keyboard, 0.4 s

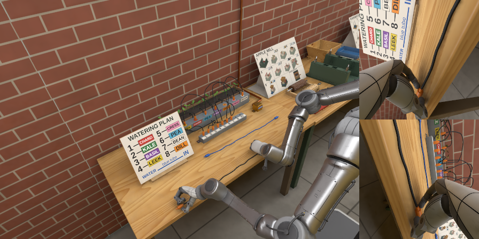R 358 997 948, 46 74 49, -70 -4 72, 11, tips 17 31 122, 18 71 124, 7 47 80, -11 44 71. L -118 996 625, -58 74 -35, 56 4 -83, 12, tips 16 -31 122, 18 -70 124, 7 -47 80, -11 -44 71. Base. Camera 1003, -7 60 80, 99 12 0

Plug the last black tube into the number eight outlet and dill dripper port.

R> x7 thumb 1 4 1 index 1 -5 0 L> x7 thumb 1 -5 0 index 1 5 0
